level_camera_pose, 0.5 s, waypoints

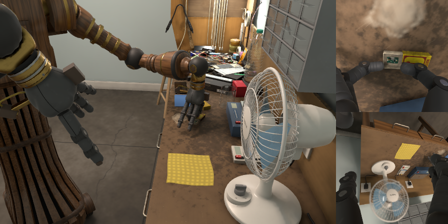R -148 281 433, 40 87 29, -32 -17 93, 126, tips 0 -76 145, 23 74 146, 0 74 146, -23 102 129. L 120 574 971, 0 100 0, 52 0 85, 26, tips 0 23 129, 23 -100 132, 0 -21 130, -23 -98 133. Camera 596, 0 49 87, 100 -1 0
R463570358540587529468483593126t500500500i500500500m500500500r500500500 L530644493500600500552500585026t500500500i500500500m500500500r500500500

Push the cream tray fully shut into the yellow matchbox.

Rt500501500r500500501 L534636498499600500552500585025i500497497r500495496
